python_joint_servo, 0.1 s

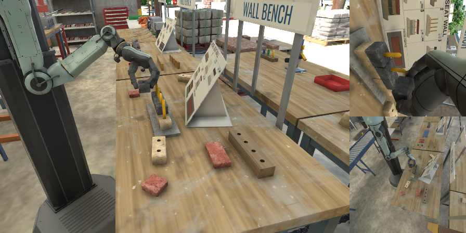R joints -69 -9 128 -47 -87 -10, 380 267 1021, 55 -47 -69, 64 77 -1, 43, tips 20 24 149, 28 86 150, 5 86 150, -16 77 145. Torso joints 753. Base. Camera 1064 -307 1359, -59 65 -49, 75 66 -4
arm.servo_j([-1.198, -0.151, 2.241, -0.825, -1.515, -0.179])
arm.gripper.move(0.043)
arm.move_thumb(0.020, 0.024, 0.149)
arm.move_index(0.028, 0.086, 0.150)
arm.move_middle(0.005, 0.086, 0.150)
arm.move_ring(-0.016, 0.077, 0.145)
torso.move(0.753)
base.move(0.000, 0.000, 0.000)

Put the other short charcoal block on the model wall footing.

arm.servo_j([-1.030, -0.108, 2.251, -0.714, -1.431, -0.336])
arm.gripper.move(0.028)
arm.move_thumb(0.021, 0.043, 0.145)
arm.move_index(0.027, 0.074, 0.148)
arm.move_middle(0.005, 0.080, 0.149)
